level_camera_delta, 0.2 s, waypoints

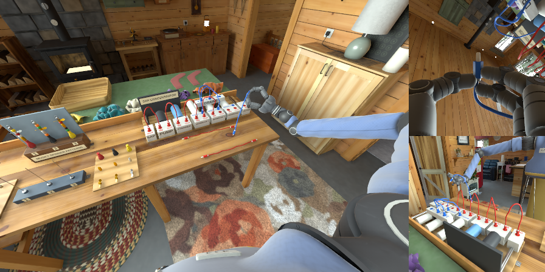R 273 483 851, -78 -26 57, -60 58 -56, 1, tips 0 -12 159, 15 15 160, -15 9 159. Base. Head -16 46. Camera 760, 0 71 70, 100 0 0

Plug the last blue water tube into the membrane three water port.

R479476515515498524499t500521484i500479489m500486491 B500500500
